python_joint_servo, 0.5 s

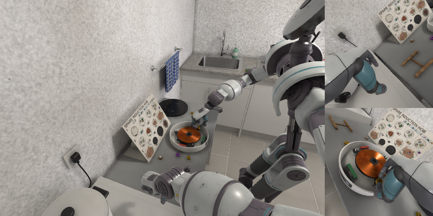R joints 29 57 -54 129 25 -56 38, 456 -146 833, -1 2 -100, 87 50 0, 7, tips 24 37 133, 27 76 136, 9 54 81. L joints 28 93 -44 115 72 -27 14, 521 500 955, 1 0 -100, -95 31 -1, 50, tips 21 -10 153, 21 -106 155, 8 -54 93. Torso joints 550. Base. Camera 301 879 1702, 33 -76 -56, -93 -37 -4
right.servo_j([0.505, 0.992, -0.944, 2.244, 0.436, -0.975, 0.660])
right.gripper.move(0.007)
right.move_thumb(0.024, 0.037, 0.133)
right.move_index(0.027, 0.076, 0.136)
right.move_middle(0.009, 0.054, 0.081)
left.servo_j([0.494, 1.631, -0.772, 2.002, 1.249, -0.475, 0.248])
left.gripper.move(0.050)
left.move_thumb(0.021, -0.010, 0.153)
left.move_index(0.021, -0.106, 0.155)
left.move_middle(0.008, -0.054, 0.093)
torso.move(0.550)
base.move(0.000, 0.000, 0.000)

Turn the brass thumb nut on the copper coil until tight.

right.servo_j([0.337, 0.659, -0.817, 2.276, -0.087, -1.705, 1.368])
right.gripper.move(0.000)
right.move_thumb(0.025, 0.041, 0.131)
right.move_index(0.028, 0.070, 0.133)
right.move_middle(0.009, 0.055, 0.079)
left.servo_j([0.494, 1.629, -0.772, 2.001, 1.248, -0.478, 0.248])
left.gripper.move(0.049)
left.move_middle(0.008, -0.054, 0.092)
